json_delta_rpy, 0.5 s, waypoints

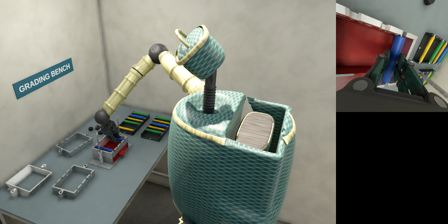R 722 -269 81, 3 -42 -91, 5 -90 42, 21. Base. Camera -201 869 1084, 38 -78 -50, -90 -43 -1

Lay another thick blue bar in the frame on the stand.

{"arm": {"position": {"x": -0.3, "y": 0.5, "z": 0.6}, "grip": 0.32}, "base": {"forward": -0.1, "left": 0.0, "turn_left": 0.0}}
